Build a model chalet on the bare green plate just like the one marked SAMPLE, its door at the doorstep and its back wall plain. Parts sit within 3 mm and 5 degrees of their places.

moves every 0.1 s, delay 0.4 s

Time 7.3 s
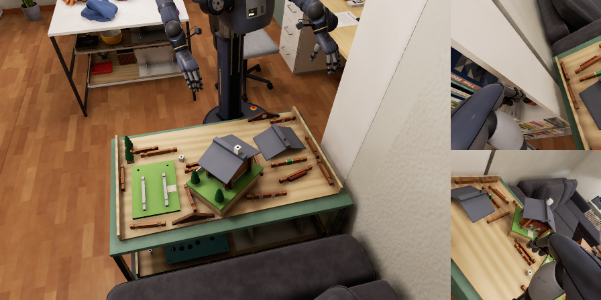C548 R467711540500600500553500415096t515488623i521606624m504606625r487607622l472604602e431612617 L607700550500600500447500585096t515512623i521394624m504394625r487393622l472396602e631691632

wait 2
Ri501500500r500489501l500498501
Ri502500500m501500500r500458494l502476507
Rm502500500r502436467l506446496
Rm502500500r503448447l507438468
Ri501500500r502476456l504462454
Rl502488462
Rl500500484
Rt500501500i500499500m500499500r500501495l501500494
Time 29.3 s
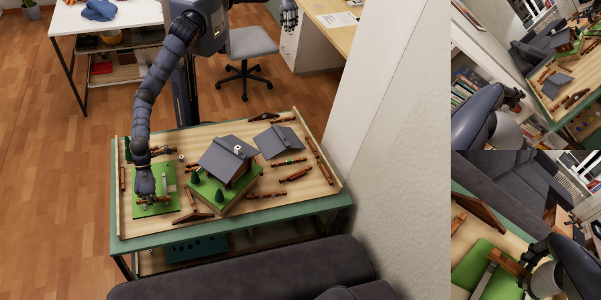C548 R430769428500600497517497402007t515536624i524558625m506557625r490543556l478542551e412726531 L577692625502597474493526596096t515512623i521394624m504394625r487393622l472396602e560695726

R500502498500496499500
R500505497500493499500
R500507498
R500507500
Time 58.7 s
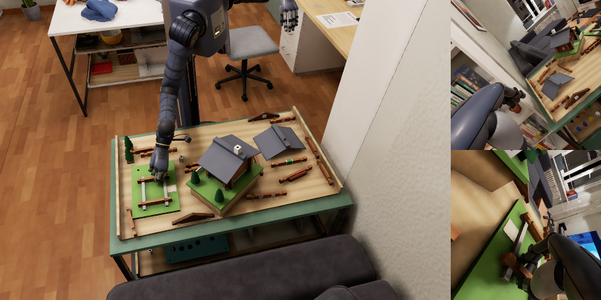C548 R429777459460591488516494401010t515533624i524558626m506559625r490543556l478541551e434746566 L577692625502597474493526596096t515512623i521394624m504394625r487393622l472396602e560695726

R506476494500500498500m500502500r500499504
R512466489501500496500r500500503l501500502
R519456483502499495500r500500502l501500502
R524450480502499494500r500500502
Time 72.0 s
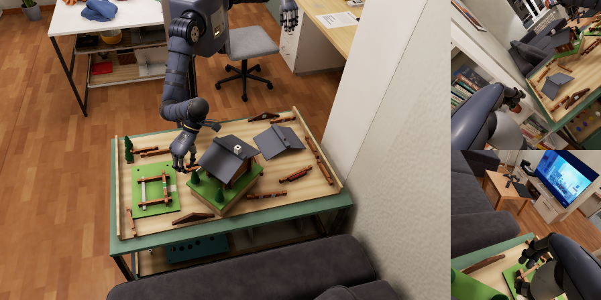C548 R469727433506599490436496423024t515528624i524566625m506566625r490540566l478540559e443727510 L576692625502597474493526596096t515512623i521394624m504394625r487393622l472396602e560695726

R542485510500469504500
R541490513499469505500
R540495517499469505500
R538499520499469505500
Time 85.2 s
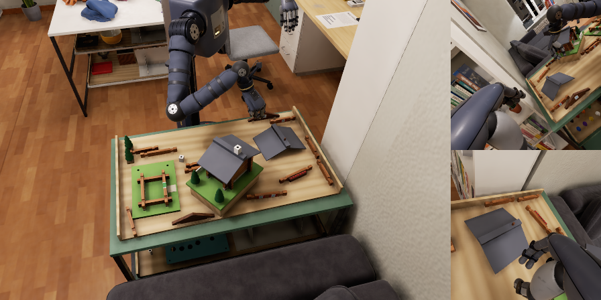C548 R537739519493597522569521430024t516528624i524566625m506566625r490540566l479539560e454724505 L577692625502597474493526596096t515512623i521394624m504394625r487393622l472396602e560695726

R538533535496516494500e533515540
R535534533497515494500e528511538
R528533527498512495500
R520529521499510496500
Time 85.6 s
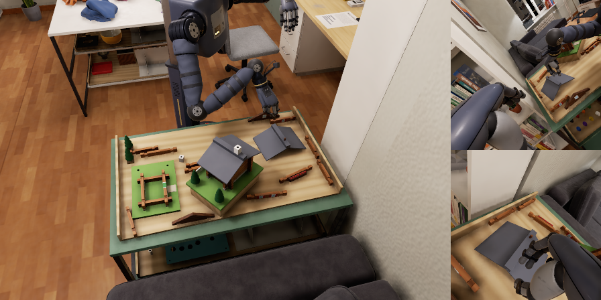C548 R557750534508599513548508413024t516528624i524566625m506566625r490540566l479539560e474736521 L577692625502597474493526596096t515512623i521394624m504394625r487393622l472396602e560695726

R511523513500507498500
R505517507501503499500
R502509502
hold
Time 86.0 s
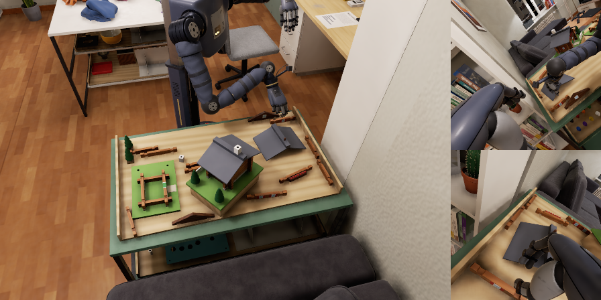C548 R573764548518598506529500404024t516528624i524566625m506566625r490540566l479539560e486741537 L577692625502597474493526596096t515512623i521394624m504394625r487393622l472396602e560695726

R500500500
hold
R499501500
R498506500
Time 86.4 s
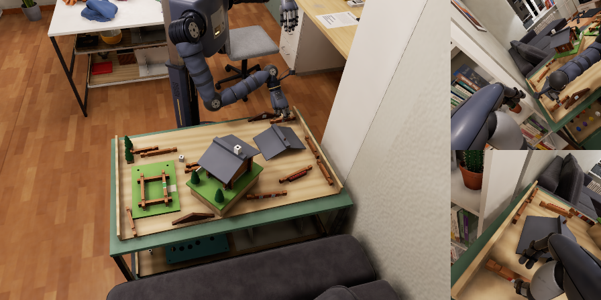C548 R576771552520598505522500403024t516528624i524566625m506566625r490540566l479539560e488742543 L577692625502597474493526596096t515512623i521394624m504394625r487393622l472396602e560695726

R498512501
R498515501
R499515500t499503500i500496500m500497500
R500512500i500495500m500496500
R500507500t500503500i500495500m500496500
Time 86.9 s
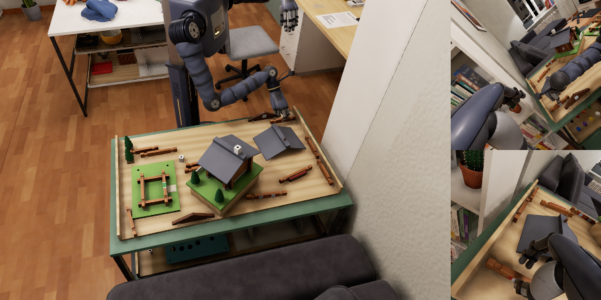C548 R576772552520598505523500403024t516528624i524566625m506566625r490540566l479539560e487742543 L577692625502596474493526596096t515512623i521394624m504394625r487393622l472396602e560695726

R500503500t500503500i500495500m500496500
Rt500503500i500495500m500496500
Rt500503500i500495500m500496500
Rt500503501m500496501
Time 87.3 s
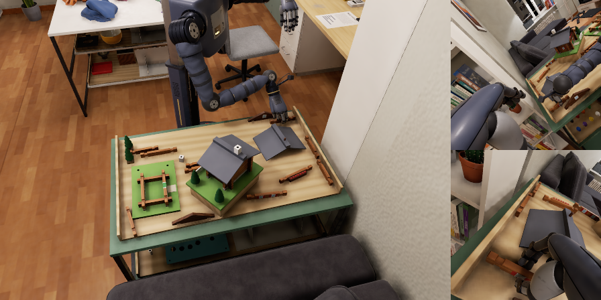C548 R575779552520598505523500403019t515530624i524564625m506564625r490540566l479539560e486743544 L577692625502597474493526596096t515512623i521394624m504394625r487393622l472396602e560695726

R500498500t500499500i500499499m499500500
R500491500t501506498i499496498m500498498r500500499l500501499e502498496
R499483499t501513496i499494498m500495497r500500497l500500497e503497495
R493479495t502517494i499493498m500493497l501500497e498498492
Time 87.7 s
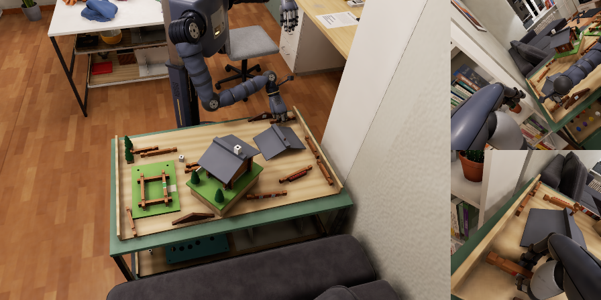C548 R575779552520598505523500403011t515533624i524558626m506558625r490540566l479539560e486743544 L577692625502596474493526596096t515512623i521394624m504394625r487393622l472396602e560695726

R485478489r500500497l501500497e491499488
R473474482501500500500t502516495i498491497m499492497r500500497l501501497e482499481
R463470476503500501500t501515495r500500497e473498476
R455471472507500502500r500500497l500500498e465497473
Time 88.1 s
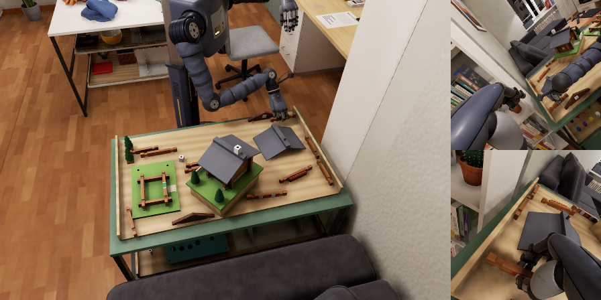C548 R575776552520598505523500403009t515534624i524557625m506558624r490540565l479539559e486743543 L577692625502597474493526596096t515512623i521394624m504394625r487393622l472396602e560695726

R450474469509499503500r500500497l500500498e459495472
R447479467511499503500e452493472
R445483465513499504500t502515495r500501498l500501498
R444488464513499504500
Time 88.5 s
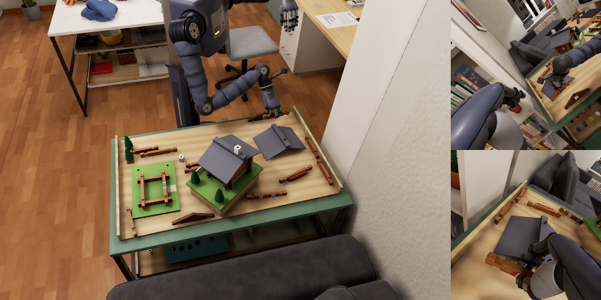C548 R562763544520598508523504403007t515535624i524556625m506557625r490540561l479540555e479742535 L577692625502596474493526596096t515512623i521394624m504394625r487393622l472396602e560695726

R444491464512499504500
R444494465511499503500r499501498l500501499
R445496465509499503500
R445499465506499502500
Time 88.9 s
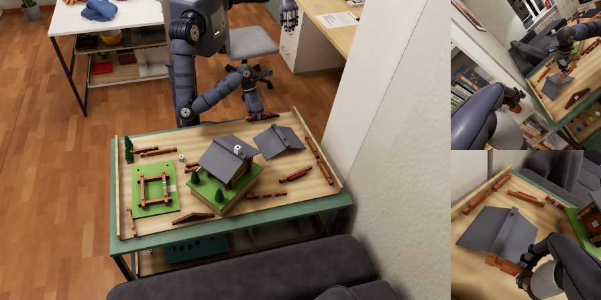C548 R542755532516596523523519405007t515535624i523556625m506557625r490540558l479540553e458739524 L577692625502596474493526596096t515512623i521394624m504394625r487393622l472396602e560695726

R445500464504500501500r500502499
R444500464
R444501465498501500500
R444502465495501500500
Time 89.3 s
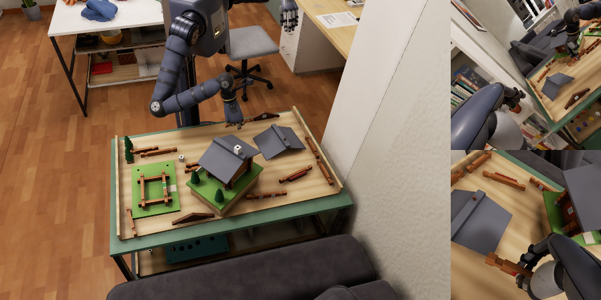C548 R515752516511591540524536410007t515535624i523556625m506557625r490541556l478541551e431729519 L576692625502596474493526596096t515512623i521394624m504394625r487393622l472396602e560695726

R444503465493501499500
R445504465491501498500
R445504465489501498500
R445504465488502498500e492506544
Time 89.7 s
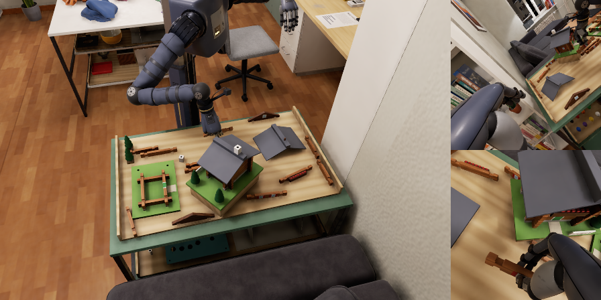C548 R490752501511591541524537410007t515535624i523556625m506557625r490543556l478541551e407720529 L576692625502596474493526596096t515512623i521394624m504394625r487393622l472396602e560695726

R445505465487502498500e498509540
R446506465487502497500e505514533
R446507465487502497500e507513524
R448509466489501498500e504506513
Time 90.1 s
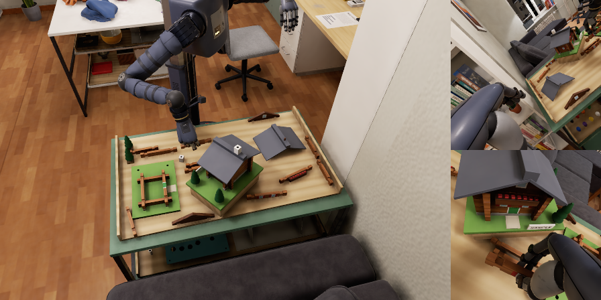C548 R466754486515595528524524406007t515535624i523556625m506557625r490543556l478541551e395715546 L576692625502596474493526596096t515512623i521394624m504394625r487393622l472396602e560695726

R451511468491501499500e500499502
R458514473494501499500
R466516479
R477515487498500500500
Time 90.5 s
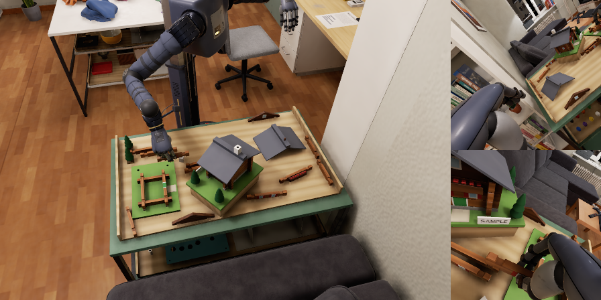C548 R443757470520598509521505402007t515535624i523556625m506557625r490543556l478541551e396720561 L577692625502596474493526596096t515512623i521394624m504394625r487393622l472396602e560695726

R487512493
R494507498
hold
hold
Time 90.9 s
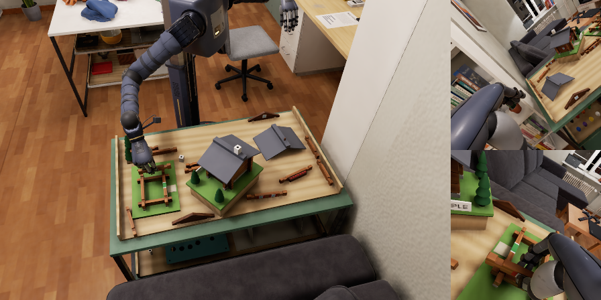C548 R426763459521598503521498402007t515535624i523556625m506557625r490543556l478541551e396719560 L576692625502596474493526596096t515512623i521394624m504394625r487393622l472396602e560695726

hold
R501501500500503500500
R501503499499505499500
R500506500499504499500
R500507500
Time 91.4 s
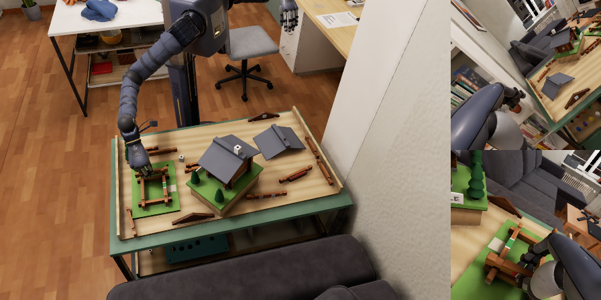C548 R423765458521598502521497402007t515535624i523556625m506557625r490543556l478541551e396720559 L576692625502597474493526596096t515512623i521394624m504394625r487393622l472396602e560695726

R500508500
R500508500
R500507500
R500505500
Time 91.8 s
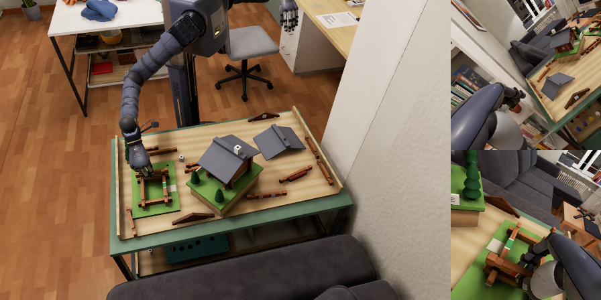C548 R424766458522598500516496401007t515535624i523556625m506557625r490543556l478541551e397722560 L577692625502597474493526596096t515512623i521394624m504394625r487393622l472396602e560695726

hold
R500501500
hold
hold
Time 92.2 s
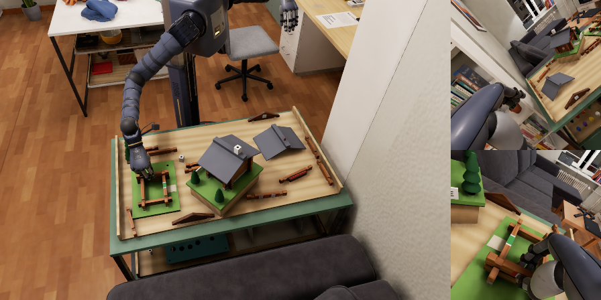C548 R424770458522598500516496401007t515535624i523556625m506557625r490543556l478541551e398723560 L576692625502597474493526596096t515512623i521394624m504394625r487393622l472396602e560695726

Rt501508498i499496499m500496499
R500499501t501500500i500499500m500499500
Rt500499500i500502500m500501500
R500499501t500498500i500503500m500503500
R500498500t500497500i500504500m500504500
R500497500t500501500i500499500m500500499
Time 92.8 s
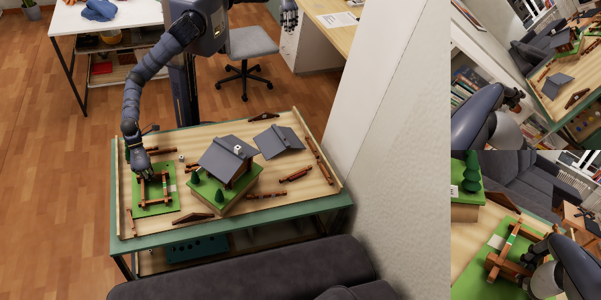C548 R424771458522598500516496401007t515535624i523557626m506557625r490543556l478541551e398723560 L576692625502596474493526596096t515512623i521394624m504394625r487393622l472396602e560695726

R500493500t500493500i500509500m500508500r500498502l500499502
R501489500t500485500i500516500m500516500r500499504l501497503
R507489503498496500500i500517499m500516500r500497505l500498505
R515491506495490500500m500510500r500499506
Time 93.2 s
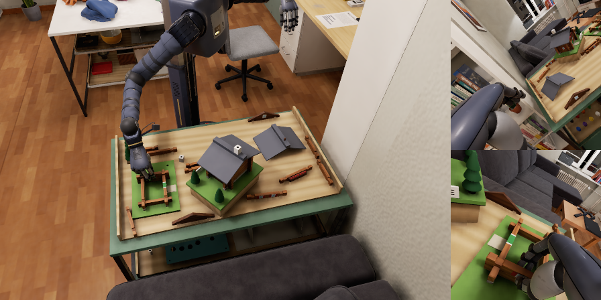C548 R424770458522598500516496401013t515532624i523560626m506560625r490543556l478541551e398723561 L576692625502597474493526596096t515512623i521394624m504394625r487393622l472396602e560695726

R520492509492484499500i500504500r500500504l500500502
R523493512490478498500r500500504l501500502
R524497514488474496500r500500502
R525500514487471494500r500500502l501500502
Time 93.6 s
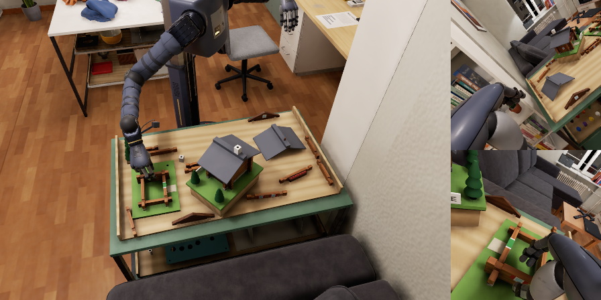C548 R424767458522598499517496401033t515522624i524571626m506571625r490541559l479539554e397722561 L576692625502597474493526596096t515512623i521394624m504394625r487393622l472396602e560695726

R527503515487470494500l500500502e512514501
R528505516486471494500r500500501
R529508516486471494500
R529509516486472494500
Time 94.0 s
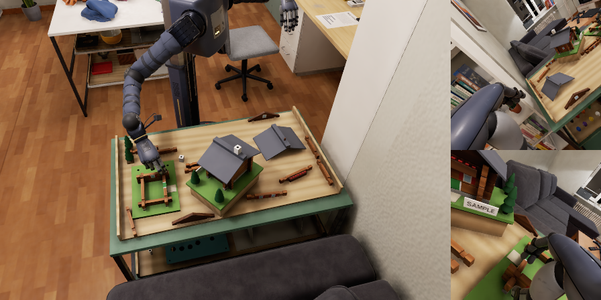C548 R435763463526596492546480414046t515516624i524578626m506577625r490540565l479539558e397721564 L577692625502597474493526596096t515512623i521394624m504394625r487393622l472396602e560695726

R526509514488476494500
R522509512491481494500
R516507509495486495500
R511505506497491497500
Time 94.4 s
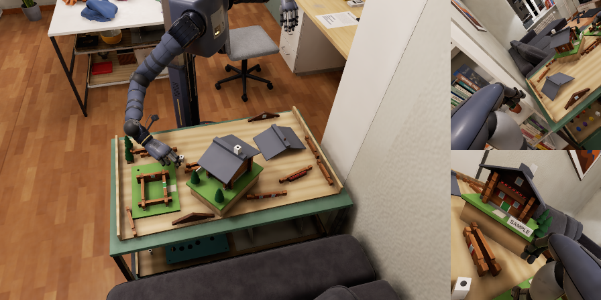C548 R447765470539591487575461447046t515516624i524577626m506577625r490540566l478539559e403727564 L577692625502597474493526596096t515512623i521394624m504394625r487393622l472396602e560695726

R506502503
hold
R500500501
hold
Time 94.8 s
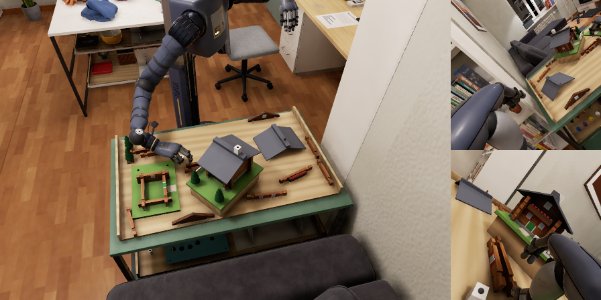C548 R457769475550585487582448477046t515516624i524577626m506577625r490540566l478539559e408732561 L577692625502597474493526596096t515512623i521394624m504394625r487393622l472396602e560695726

hold
hold
R500507500500499500500
R500514500
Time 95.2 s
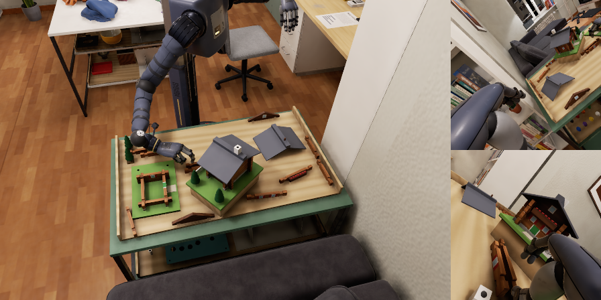C548 R459769475551585487583447481046t515516624i524577626m506577625r490540566l478539559e409732560 L577692625502597474493526596096t515512623i521394624m504394625r487393622l472396602e560695726

R500517500
R500515500
R503510501
R507505502
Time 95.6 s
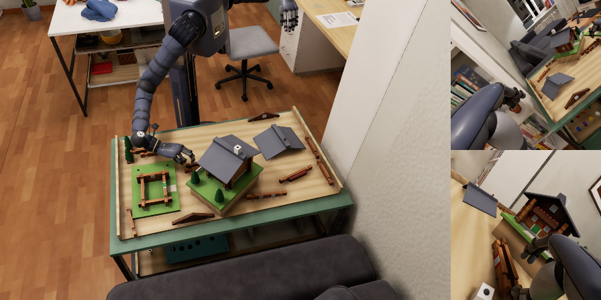C548 R459771476552585488583447481046t515516624i524577626m506577625r490540566l478539559e409733560 L576692625502596474493526596096t515512623i521394624m504394625r487393622l472396602e560695726

R512502503
R515500504
R517500505
R516500505
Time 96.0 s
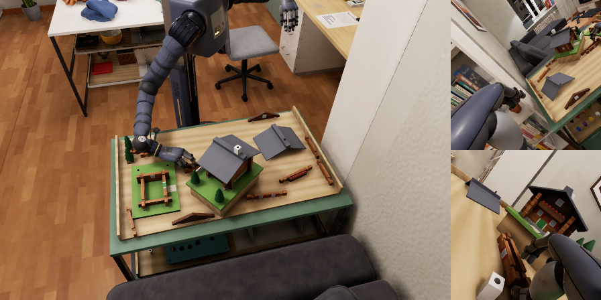C548 R460777476552585488583447481046t515516624i524577626m506577625r490540566l478539559e411734559 L576692625502597474493526596096t515512623i521394624m504394625r487393622l472396602e560695726

R513500507
R511500510
R510500512
R511500513
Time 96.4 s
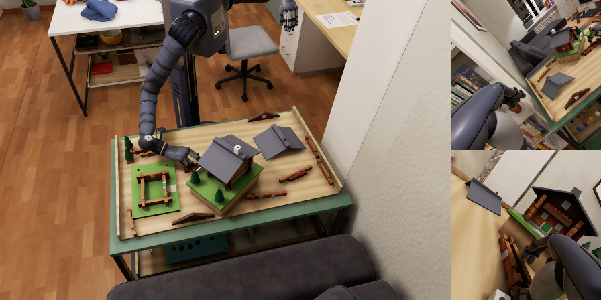C548 R466777478551585488583447481046t515516624i524577626m506577625r490540566l478539559e413736561 L577692625502597474493526596096t515512623i521394624m504394625r487393622l472396602e560695726

R511500513
R511500512
R511500511
R511500511501500499500
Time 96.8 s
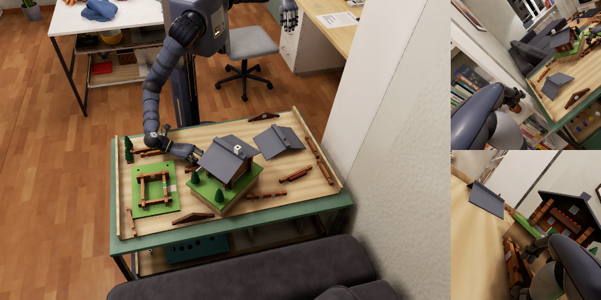C548 R471777482551585488583447481046t515516624i524577626m506577625r490540566l478539559e414737565 L576692625502597474493526596096t515512623i521394624m504394625r487393622l472396602e560695726

R511500511
R512501511
R513500511e500499508
R512499510e495496506
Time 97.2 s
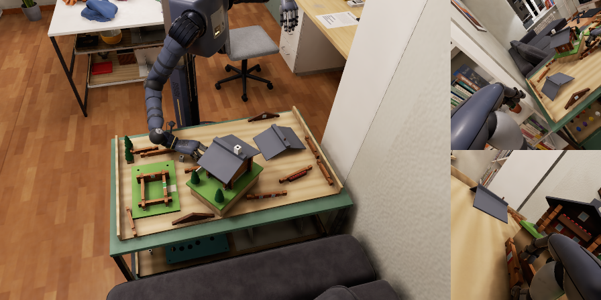C548 R476777487551585488583447481046t515516624i524577626m506577625r490540566l478539559e415737569 L576692625502597474493526596096t515512623i521394624m504394625r487393622l472396602e560695726

R506496507e490494503
R499494503e489493500
R498495500e493495499
R499498500
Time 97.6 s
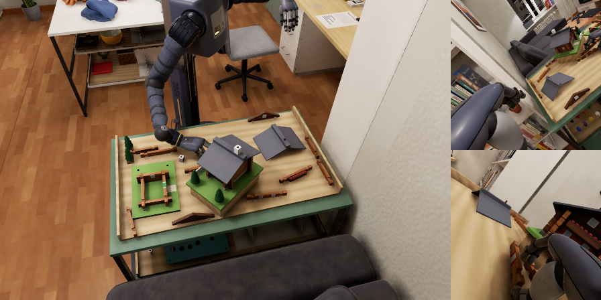C548 R481777491552585488582447481046t515516624i524577626m506577625r490540566l478539559e416738573 L577692625502597474493526596096t515512623i521394624m504394625r487393622l472396602e560695726

hold
hold
R500489500t500508500i500491500m500492500e489493497
R499476500t500502500i500498500m500499500e479485495
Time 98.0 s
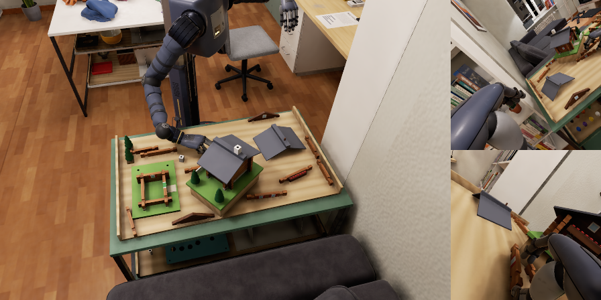C548 R482775493552585488582447481046t515516624i524577626m506577625r490540566l478539559e413735574 L576692625502597474493526596096t515512623i521394624m504394625r487393622l472396602e560695726

R499462500t500508499i500496499m500496499r500500499l501500499e477482495
R499452500500501501500t500504500i500494500m500495500r500500501l501500500
R499450498501507504500i500494500m500495500r500500501
R499455495503514507500t500502500i500495500m500496500r500500501l500500501
R501466492505518511500t500501500i500499500m500499500e486485493
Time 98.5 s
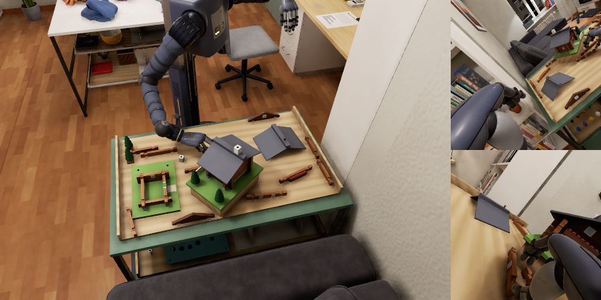C548 R482772493552585488582447481039t515520624i524573626m506573625r490540566l478539559e408732572 L577692625502597474493526596096t515512623i521394624m504394625r487393622l472396602e560695726

R502477490508520514500t500506499i500496499m500497499r500500499l500500499e494494483
R503487488511522516500t500501500i500499500m500498500l500501500e502502473
R503494487513523516500t500503499i500497499e509508464
R502499486514524515500t501508498i499496499m500495499r500500497l500500498e515511459
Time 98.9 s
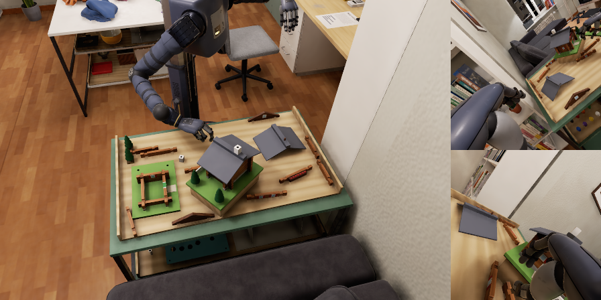C548 R481750492545588485583453471029t515524624i524567626m506569625r490540567l479539559e398723571 L577692625502597474493526596096t515512623i521394624m504394625r487393622l472396602e560695726

R501503486514525513500t500501500i500499500m500499500r499500500l500499500
R501507487512527509500t500505500i500498500m500498499r500500499l500500499
R502511489508529506500t499495502i501504501m500503501r500500502l500500501
R502515494503530504500
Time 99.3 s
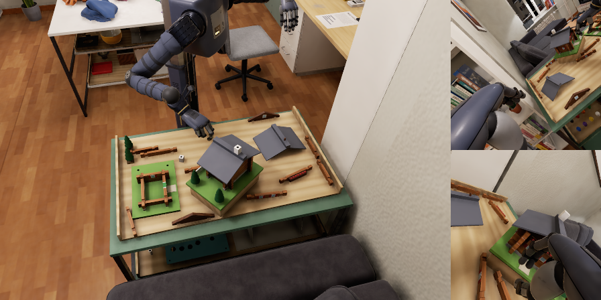C548 R481744488519598490578478441023t515527624i524565625m506566625r490540566l479540559e399723560 L577692625502596474493526596096t515512623i521394624m504394625r487393622l472396602e560695726

R502517500498530502500
R502520509496530502500i500501500
R504522516496529502500
R508526521499525502500
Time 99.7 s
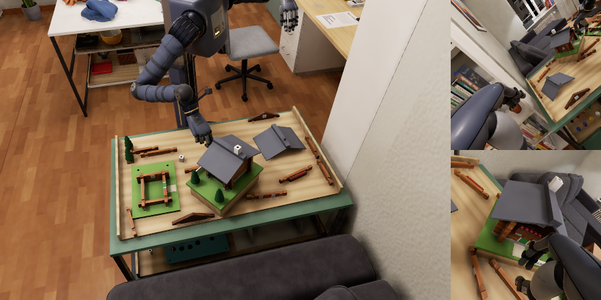C548 R481746483505600502554499416017t515532623i523563625m506564624r490540565l478539559e407729547 L577692625502597474493526596096t515512623i521394624m504394625r487393622l472396602e560695726

R512529523502519501500
R516530517502510501500e515509511
R519528508e508503500
R516522499e507502496
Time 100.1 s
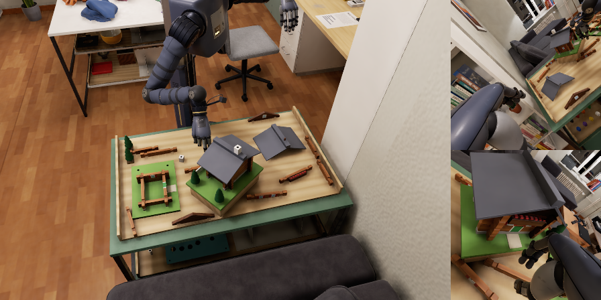C548 R482754484502600499512499401024t515527625i524566625m506566625r490540566l478539559e418738553 L576692625502597474493526596096t515512623i521394624m504394625r487393622l472396602e560695726

R511515496500500500500e507503497
R506508497
R502502499
hold
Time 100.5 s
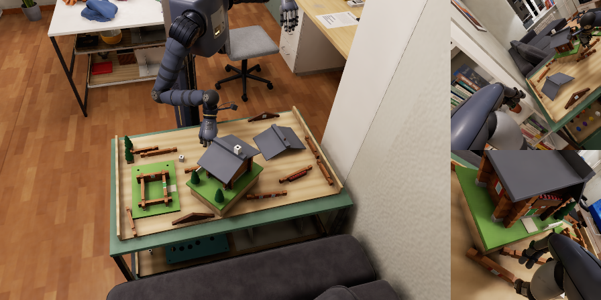C548 R488766492500600500489500401024t515527625i524566625m506566625r490540566l478539559e426743559 L577692625502597474493526596096t515512623i521394624m504394625r487393622l472396602e560695726

hold
R499506501
R499512501500501500500
R499514501
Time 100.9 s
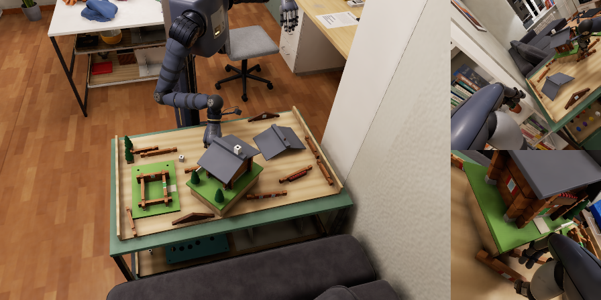C548 R492772491500600500489500401024t515527625i524566625m506566625r490540566l478539559e428744558 L577692625502597474493526596096t515512623i521394624m504394625r487393622l472396602e560695726

R499514501t500505500i500496500m500496500
R500511500t500506500i500495500m500495500
R500507500t500506500m500495500
R500503500t500505500i500495500m500495500
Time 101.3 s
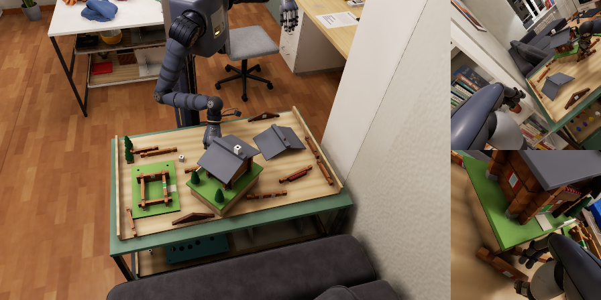C548 R491775491500600500488500401024t515527625i524566625m506566625r490540566l478539559e428744559 L577692625502597474493526596096t515512623i521394624m504394625r487393622l472396602e560695726

Rt500505500i500495500m500495500
Ri500495500m500495500
Rt501506498i499498499m500498499r500500499
R500499500t501512495i499496498m500496497r500500497l501500498
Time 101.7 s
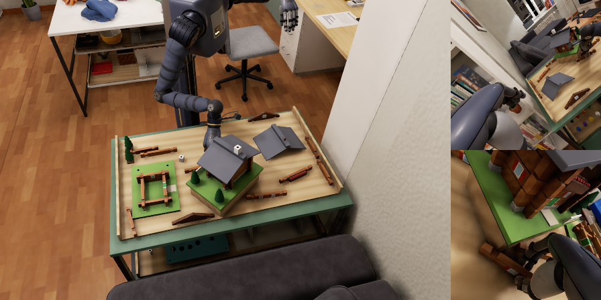C548 R492779492500600500488500401014t515533625i524561625m506561625r490540566l478539559e428744561 L577692625502597474493526596096t515512623i521394624m504394625r487393622l472396602e560695726

R500492500t502516494i498495497m499495496
R499485501i499494497m499493496r500500497l501501497
R495483506500499500500i499493498r500500497
R488485511501498500500t502515495i499492498m500492497l501500498e486494503
